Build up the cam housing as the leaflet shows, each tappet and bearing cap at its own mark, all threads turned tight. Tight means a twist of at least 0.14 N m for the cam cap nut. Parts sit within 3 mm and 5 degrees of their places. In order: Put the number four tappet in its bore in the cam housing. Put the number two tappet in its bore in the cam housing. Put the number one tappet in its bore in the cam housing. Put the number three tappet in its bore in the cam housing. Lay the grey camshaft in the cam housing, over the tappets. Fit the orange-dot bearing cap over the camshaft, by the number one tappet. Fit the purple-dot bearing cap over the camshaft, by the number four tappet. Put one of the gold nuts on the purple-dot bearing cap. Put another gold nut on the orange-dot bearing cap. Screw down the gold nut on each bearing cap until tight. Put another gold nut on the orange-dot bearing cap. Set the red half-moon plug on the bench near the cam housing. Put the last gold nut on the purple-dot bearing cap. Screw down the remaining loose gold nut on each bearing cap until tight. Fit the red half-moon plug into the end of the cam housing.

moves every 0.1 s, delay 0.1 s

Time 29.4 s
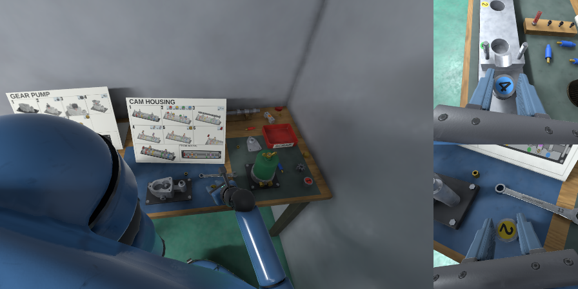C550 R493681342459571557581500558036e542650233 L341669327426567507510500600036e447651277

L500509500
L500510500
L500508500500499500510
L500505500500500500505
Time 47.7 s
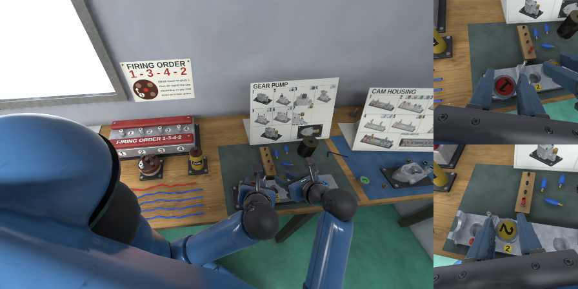C550 R555652337475567570594499535036e552651228 L527641325513567573598503479036e459652271

R500510505496511500500 L498500500501498500500
R500512503497508499500 L498500500501497501500
R499516501498505499500 L498500500500496501500
R500523500 L498499500500494500500
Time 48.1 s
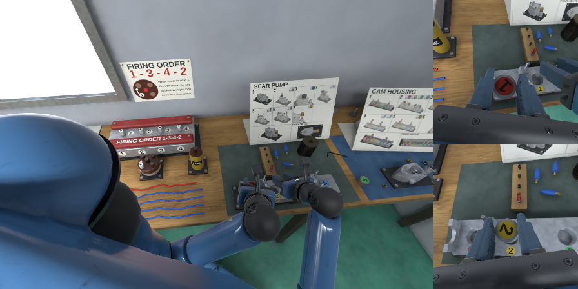C550 R555658338484570569597500523036e551651227 L526641325509567574599504484036e460652271

R500526500500501500500 L497499500501493500500
R500522499 L498500500501495500500
R500515499 L499500500500497500500
R500508499 L499500500500498500500
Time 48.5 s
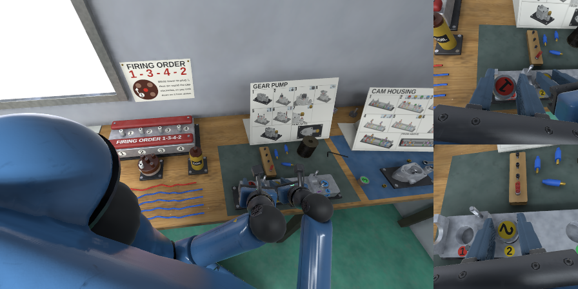C550 R555667338484570569598500522036e550652223 L525641326503566575600504492036e461652272

hold
hold
R500499500
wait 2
R500501500
R500502500499500500500
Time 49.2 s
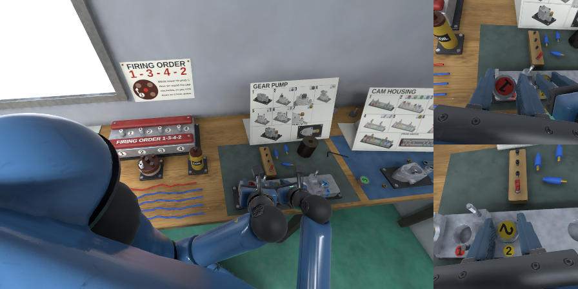C550 R555668338484570569598500522036e550652223 L525641326503566575600504493036e462652271

R500502500
R500502500
hold
hold
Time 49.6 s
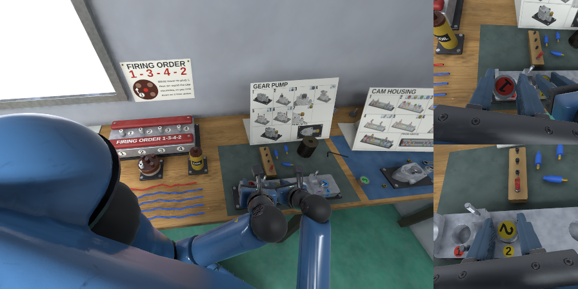C550 R555669338484571569598501522036e550652223 L525641326503566575600504493036e462652271

R499499500
R499497499501500500500
R500499499
R500502500
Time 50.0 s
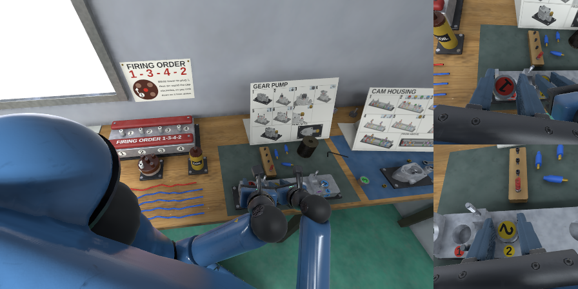C550 R555669338484571569598500522036e550652222 L525642326503566575600504493036e462652271

hold
hold
hold
R500504500
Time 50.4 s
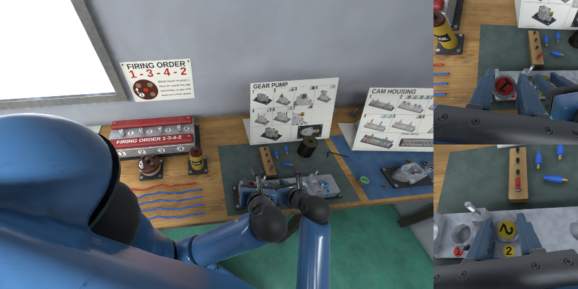C550 R555669338484571569598500522036e550652222 L525641326503566575600504493036e462652271

R500508499
R500509499
R500508500500500500510
R500505500500500500505
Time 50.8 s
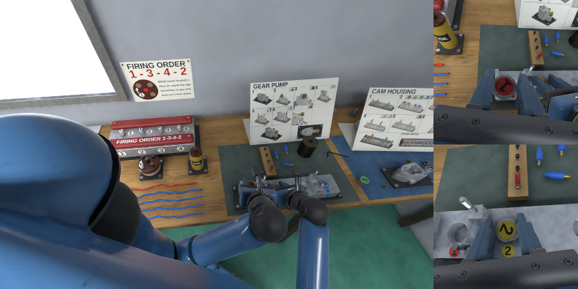C550 R555673338484570569598500522036e549652221 L525641326503566575600504493036e462652271

R500502500
hold
hold
hold
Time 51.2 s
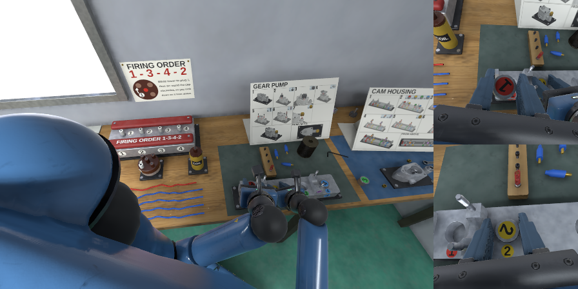C550 R555674338484570569598500522041e549652221 L525641326503566575600504493036e462652271

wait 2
R499491500
R500482500
R503473500500501500500
R507466501502502502504
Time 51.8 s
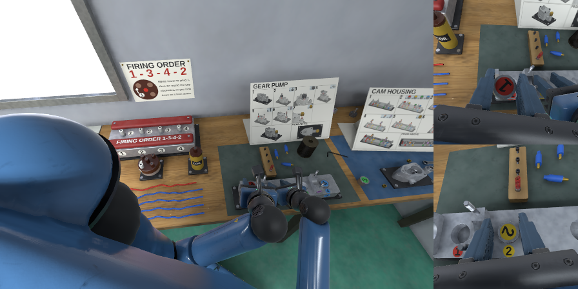C550 R555666338485570570598500521041e550652223 L525641326503566575600504493036e462652272

R520466504505506504500
R535470507508510505507
R547477507508512503500
R553484506507512501503
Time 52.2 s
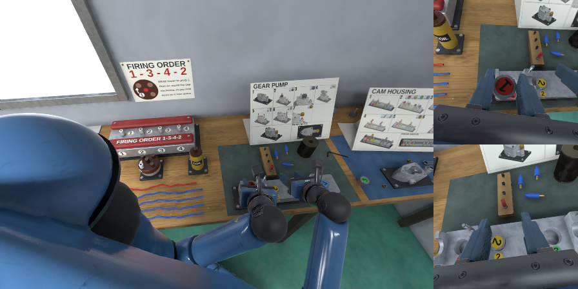C550 R570653340491562578600504509048e552651226 L525641326503566575600504493036e462652271

R555490506506512500500
R556493505504512499503
R556497503503512498500 L500499500
R557499502502512497503
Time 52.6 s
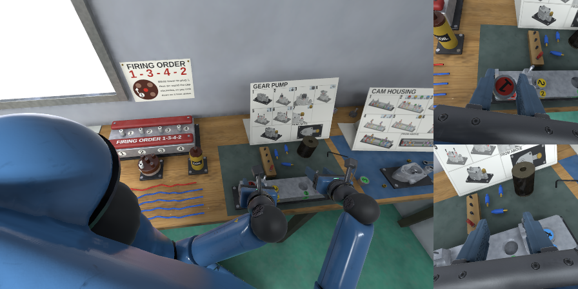C550 R595650342506556582600503491054e557650230 L525641326503566575600504492036e462652271

R557502501501512497500
R557503501500511496500
R555506500499510496500
R555508500499510497500
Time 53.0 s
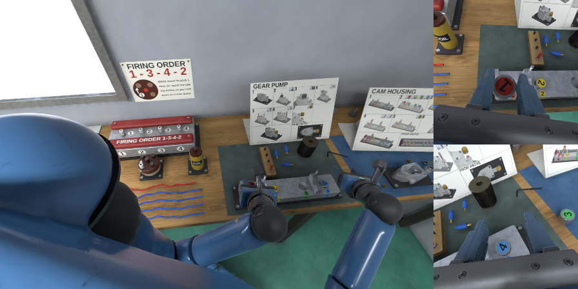C550 R620652342522556580597499475057e563648235 L525641326503566575600504493036e462652272

R555510500498509497500
R554513500496508498500
R551518501495507501500
R546523503495507503500
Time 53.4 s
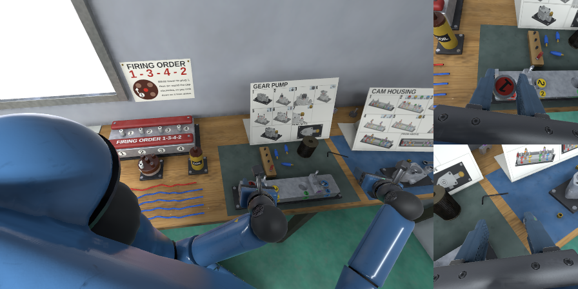C550 R644658342532559574593496463057e573644242 L526641326503566575600504492036e462652272

R534527506496505504500
R520528508497502505500
R509523508498501503500
R503516506
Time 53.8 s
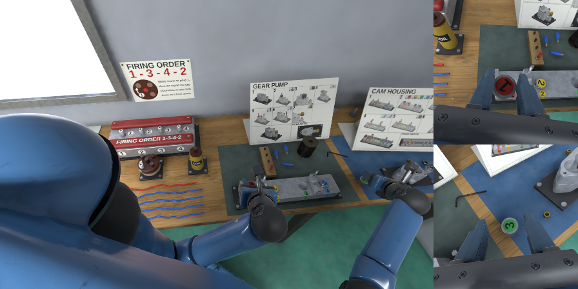C550 R655669345532564570591500459057e580639247 L525641326503566575600504493036e462652271

R500507503
R499502501
hold
hold
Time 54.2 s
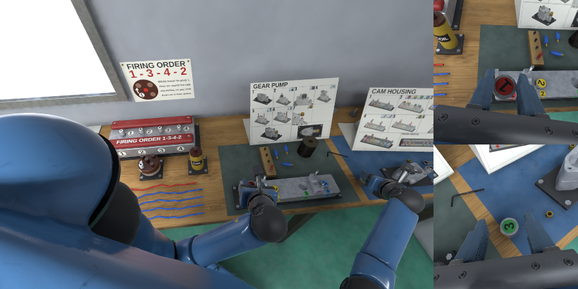C550 R655671346532564570591499459057e581639248 L526641326503566575600504493036e462652272

R501505502500500501496
R503512504500500501493
R504516506
R504518507
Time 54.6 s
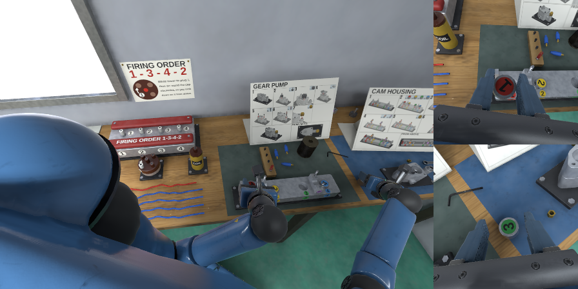C550 R656676348531564570591500459049e582638249 L526641326503566575600504493036e462652272

R503516507500501501500
R502511505
R501505502
R500502500500500500460
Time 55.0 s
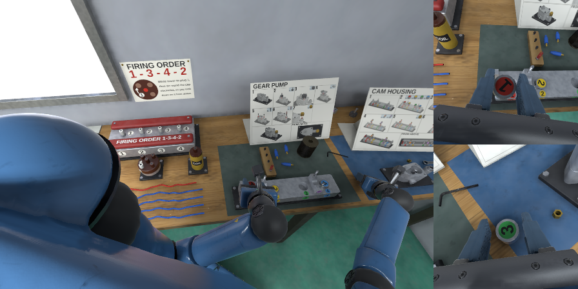C550 R657681350531565569591501458050e584636252 L525641326503566575600504493036e462652271

R500500500500500499460
R500499500500499499464
hold
hold
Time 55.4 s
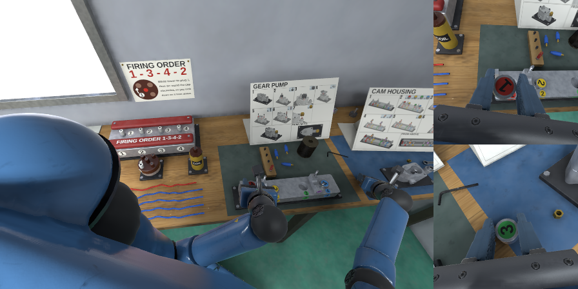C550 R657681350531565570591500459036e584636252 L525641326503566575600504493036e462652271

hold
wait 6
R500491499 L502501502
R499481499 L504504506500500499500
R496471499501500499500 L506506509500499498500
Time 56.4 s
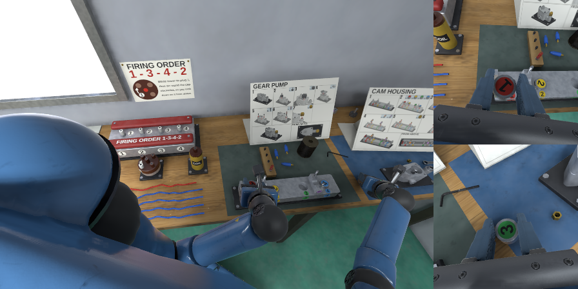C550 R657677350531564570591500459036e584636251 L526642327503566575600504493036e462652272

R490463499503499497500 L507507510501499498500
R478460498505497496500 L506506510501500498500
R467461496506496496500 L505505508
R459464494506495498500 L504504506500500499500
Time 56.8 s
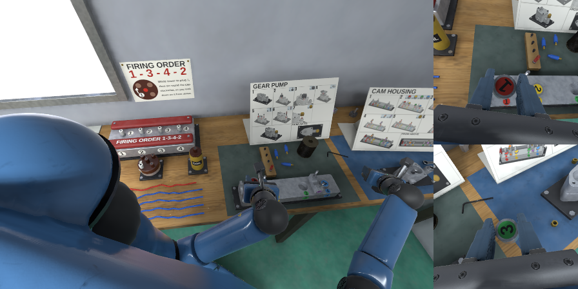C550 R648661349532558575592498462036e577641246 L529645331504565575600501493036e462652272

R454469494506493501500 L503504505
R451474494505492502500 L503504504500500499500
R451477493503492503500 L503504503499500499500
R449480492502492503500 L502504503
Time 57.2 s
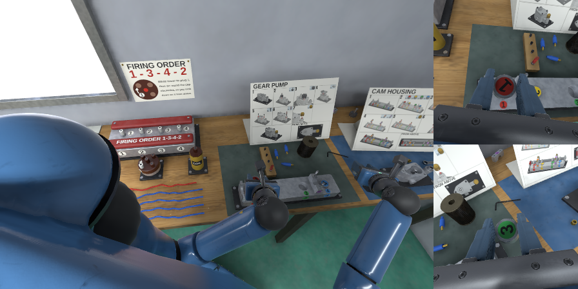C550 R627648346523553581596502472036e568646240 L531647333505566575600500494036e463652272

R447484492501491504500 L502504504499499500500
R445490492500490504500 L502505504
R445496492498490503500 L502506503499499499500
R446506493495490502500 L503507503498499499500
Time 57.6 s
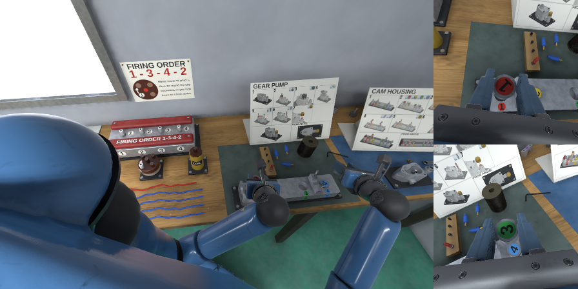C550 R604643342509555583599507485036e561649234 L532650335504567574600499495036e464652273

R450517495493490500500 L503509503498499500500
R461528497492492497500 L502513503497499500500
R473535498492494495500 L501519502497499500500
R486537499495496496500 L500526501498499500500
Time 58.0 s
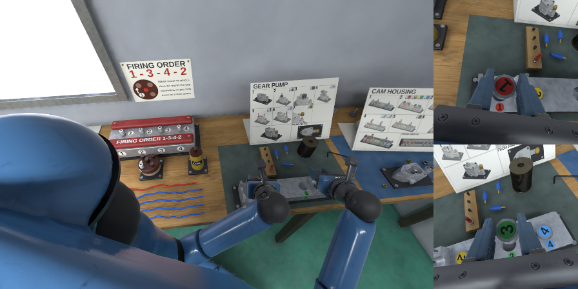C550 R586655341502564577600502496036e555650230 L533656336503570571600499497036e464652273

R495535500 L500530500
R499526500 L500525499
R500517499 L500517499
R500508499 L500508499
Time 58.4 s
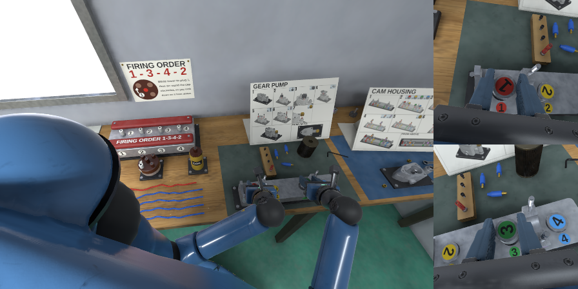C550 R585667341502565576600500497036e553651226 L533667336502571571600499497036e460652272

hold
hold
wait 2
R501501500 L499502500500500501500
R501503500 L499504500
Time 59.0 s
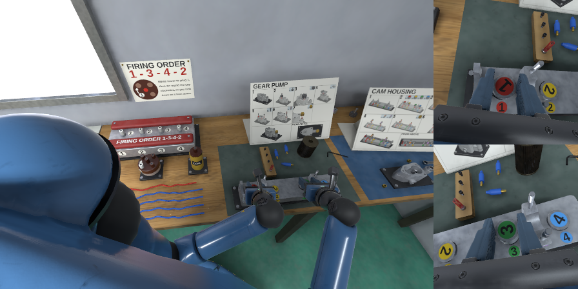C550 R585668341502565576600500497036e553651226 L533668336502571571600500497036e460652272

R500504500 L500504500
R500504500 L500503499
L500502499
hold
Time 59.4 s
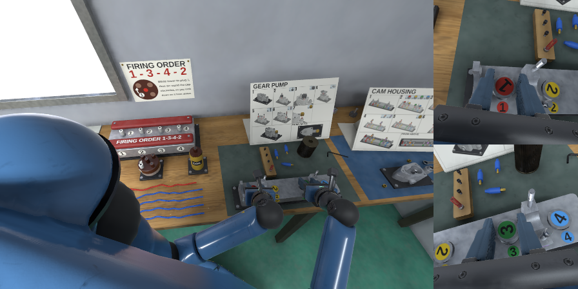C550 R585669341502565576600500497036e553651226 L533670336502571571600500497036e459652272

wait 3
R500501500
hold
hold
R500503500 L500503500
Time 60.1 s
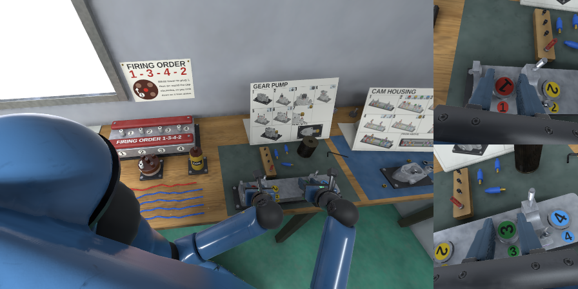C550 R585670341502565576600500497036e553651225 L533670336502571571600500497036e459652272

R500507500 L500507500
R500509499 L499508500
R500508499501500500510 L500507500500500500510
R500505500500500500505 L500505500500500500505
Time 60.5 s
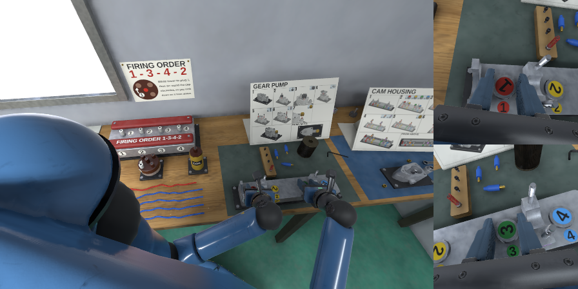C550 R585673341502565576600500497036e553651224 L533673336502571571600500497036e458652271

hold
R501500500
hold
hold
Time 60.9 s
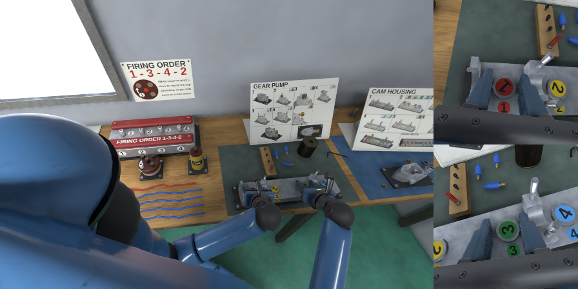C550 R585674341502565576600500497040e553651224 L533674336502571571600500497041e458652271

hold
hold
hold
R500490500 L500490500
R500479500 L500479500
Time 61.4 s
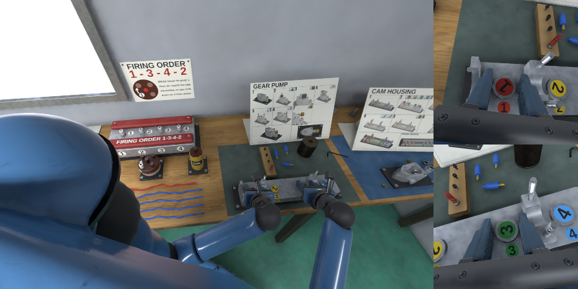C550 R585672341502565576600500497041e553651225 L533672336502571571600500497041e458652271

R501470501500498499500 L497470501500498499500
R503465502500496497500 L493464505500495497500
R505468503499494496500 L483464512499489495500
R505477503497492497503 L471467520500482493500
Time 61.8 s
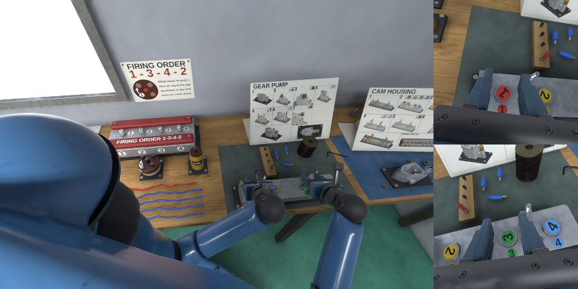C550 R587658342500565576600497503041e555650230 L529657339499571570600495506041e463652273

R505486503496493498500 L460472527502477493500
R506492502496495500500 L452477532502475495500
R505494501496496501500 L446481534503474496500
R505495501496497501500 L444484533504473497500
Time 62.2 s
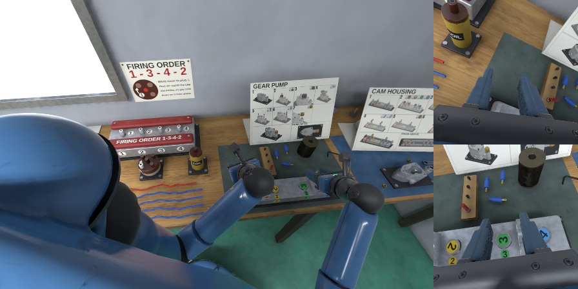C550 R589654342494570571599496512044e560648237 L509647353480570568590486541041e466651277

R506496501496498500500 L444487533504473498500
R507497500495498500500 L444490533503473498500
R508497501495498500500 L444492533503473498500
R510497502495499500500 L444495532504473498500
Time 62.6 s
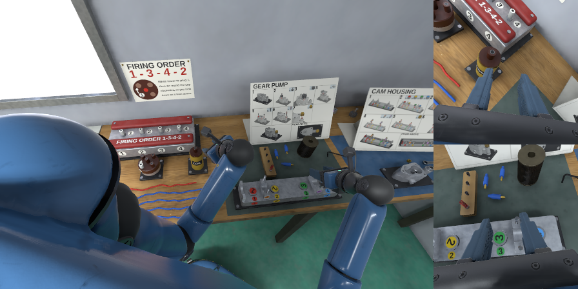C550 R592652343491574566599498515044e563646242 L484642368457569558566480573041e469650285

R513497502494499499500 L443497532504474498500
R515496501493499498500 L443499532503475497500
R519496501493499498500 L445502532503475497500
R522497502492499498500 L445504531502475496500
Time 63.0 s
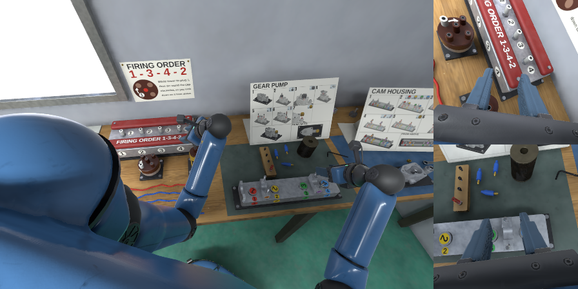C550 R599651343492581558598497517044e569643249 L460641382440569541532474591041e468647298

R524498502491500497500 L446505531502475496500
R527499502490501497500 L446506531502476496500
R528499502490501497500 L446507530501477495500
R528499501490500497500 L448507529500478495500
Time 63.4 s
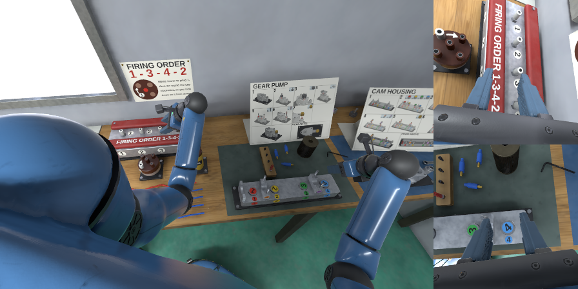C550 R611650344495589546598496517044e576636258 L436644396434573518495471596041e463640316

R526499500490500497500 L455506525499480495500
R523499501491501497500 L463505521499483496500
R517500500494501498500 L473503515499488497500
R511500500496500499500 L483502509499493497500
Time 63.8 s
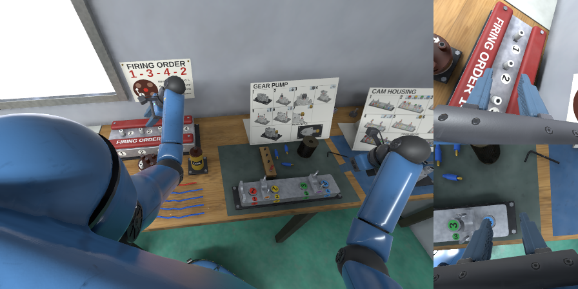C550 R621650344499594534598495517044e582629264 L419646405436577499468475591041e456629330

R505499499498500499500 L492501504500497498500
hold
hold
R500500500
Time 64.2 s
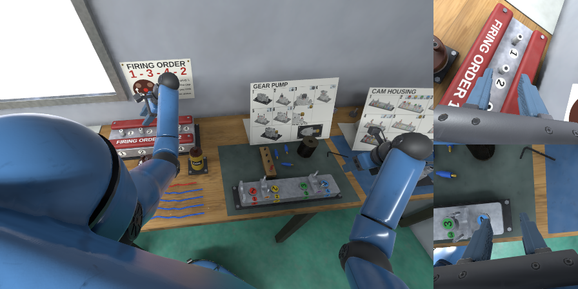C550 R622650344499595532598495517044e582628265 L417646406438578497465475590041e455628333

hold
B501498501
B503495501
B505491502
B507487503
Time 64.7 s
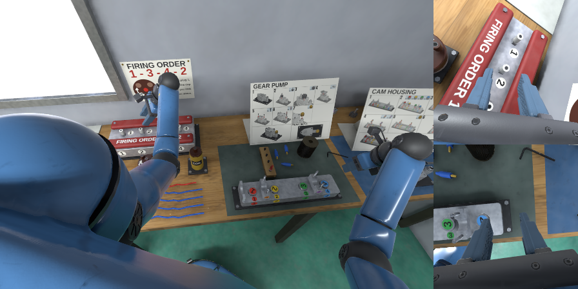C550 R623650344500595532598494517044e584628265 L417647406438578498465475591041e456628332

B509483504
B511480505
R501500500 B513477506
B514473507
